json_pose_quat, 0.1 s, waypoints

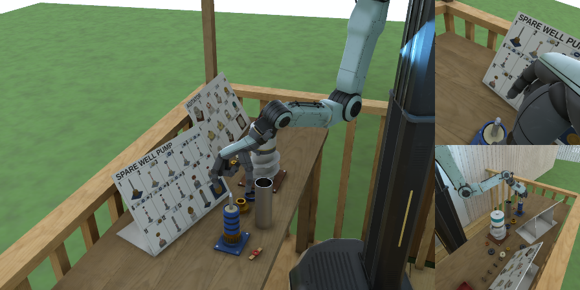R 537 367 228, 8 38 -92, 98 -20 0, 57, tips 20 2 149, 19 103 150, 8 52 89, -13 48 80. Base. Camera 474 1443 994, 8 -86 -50, -100 -7 -4
{"arm": {"position": [0.537, 0.367, 0.228], "rotation": [0.125, -0.759, -0.620, -0.154], "gripper": 0.057, "thumb": [0.020, 0.002, 0.149], "index": [0.019, 0.103, 0.150], "middle": [0.008, 0.052, 0.089], "ring": [-0.013, 0.048, 0.080]}, "base": [0.000, 0.000, 0.000]}

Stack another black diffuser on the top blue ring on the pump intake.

{"arm": {"position": [0.526, 0.305, 0.255], "rotation": [0.126, -0.759, -0.621, -0.152], "gripper": 0.043, "thumb": [0.020, 0.012, 0.146], "index": [0.020, 0.094, 0.138], "middle": [0.008, 0.053, 0.089], "ring": [-0.013, 0.049, 0.080]}, "base": [0.000, 0.000, 0.001]}
